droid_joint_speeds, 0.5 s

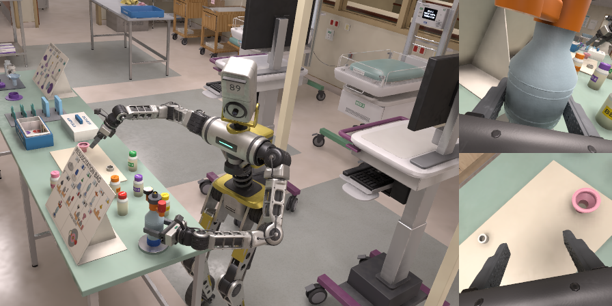R joints 120 117 -111 105 -124 69 40, 309 -662 129, 41 -45 -79, -74 -67 0, 76. L joints 30 24 -37 86 -68 46 -74, 504 -6 94, 24 -97 -8, -97 -24 0, 70. Torso joints 416. Base. Camera 1434 1037 1159, -70 -54 -46, -65 76 10

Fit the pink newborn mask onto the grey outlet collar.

[0.07, -0.20, -0.21, -0.79, -0.03, -0.27, 0.05, 0.31, 0.00, 0.00, 0.00, 0.00, 0.00, 0.00, 0.00, 0.45, 0.000, 0.000, 0.000, 0.000]
